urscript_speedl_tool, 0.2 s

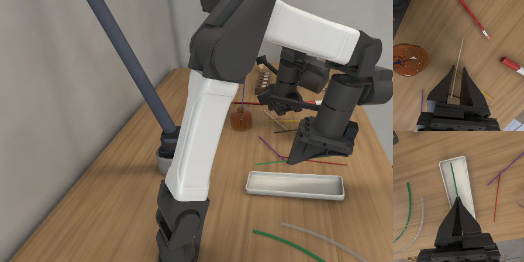R 149 402 602, -26 96 10, 29 -3 96, 2. L 178 432 939, -10 94 33, 97 2 24, 20. Camera 1276, -6 46 89, 99 13 0

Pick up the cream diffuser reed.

speedl(in_tool([-0.002, -0.001, 0.010, 0.01, 0.03, 0.00]), a=5) # right
rq_move(255) # right
speedl(in_tool([-0.001, -0.001, 0.006, 0.00, 0.04, 0.00]), a=5) # left
rq_move(186) # left
